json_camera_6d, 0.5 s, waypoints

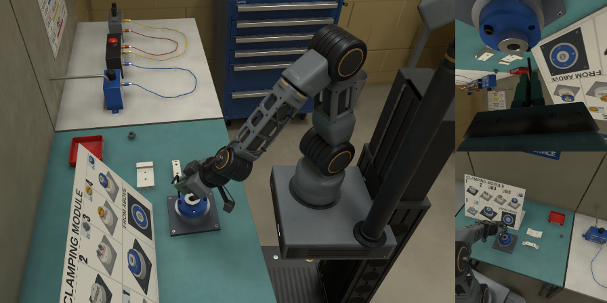R -118 93 1029, -69 34 64, -33 64 -70, 5. Base. Camera 903, 4 -73 -68
{"arm": {"position": [-0.118, 0.093, 1.029], "rotation": [0.642, 0.692, 0.330, -0.328, 0.638, -0.697], "gripper": 0.005}, "base": [0.000, 0.000, 0.000]}

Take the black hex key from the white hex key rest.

{"arm": {"position": [-0.117, 0.104, 1.036], "rotation": [0.642, 0.692, 0.330, -0.329, 0.637, -0.697], "gripper": 0.000}, "base": [0.000, 0.000, 0.000]}
